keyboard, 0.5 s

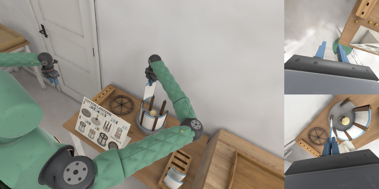R 158 839 899, 0 100 0, 55 0 -83, 4. L -549 900 891, 0 100 0, 90 0 -43, 36. Base. Camera 1981, 8 73 68, 99 -11 0

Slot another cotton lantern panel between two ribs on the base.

R> f71 z2
